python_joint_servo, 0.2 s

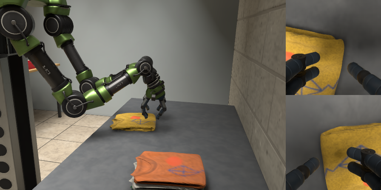R joints -20 24 97 -11 -89 -159, 597 -44 871, -12 4 -99, -99 5 12, 39, tips 0 -28 145, 12 27 147, -12 27 147. L joints -16 23 98 -9 -88 -163, 604 81 872, -11 -4 -99, 99 4 -11, 39, tips 0 29 145, 12 -27 147, -12 -27 147. Torso joints 548. Base. Camera 566 -1142 1268, -1 97 -26, 100 2 1
right.servo_j([-0.350, 0.413, 1.692, -0.191, -1.549, -2.774])
right.gripper.move(0.039)
right.move_thumb(0.000, -0.028, 0.145)
right.move_index(0.012, 0.027, 0.147)
right.move_middle(-0.012, 0.027, 0.147)
left.servo_j([-0.277, 0.400, 1.712, -0.154, -1.539, -2.849])
left.gripper.move(0.039)
left.move_thumb(0.000, 0.029, 0.145)
left.move_index(0.012, -0.027, 0.147)
left.move_middle(-0.012, -0.027, 0.147)
torso.move(0.548)
base.move(0.000, 0.000, 0.000)

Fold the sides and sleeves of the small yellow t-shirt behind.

right.servo_j([-0.336, 0.444, 1.635, -0.172, -1.556, -2.774])
right.gripper.move(0.040)
right.move_thumb(0.000, -0.029, 0.145)
right.move_index(0.012, 0.028, 0.147)
right.move_middle(-0.012, 0.027, 0.146)
left.servo_j([-0.267, 0.431, 1.657, -0.129, -1.557, -2.850])
left.gripper.move(0.040)
left.move_index(0.012, -0.028, 0.147)
left.move_middle(-0.012, -0.028, 0.147)
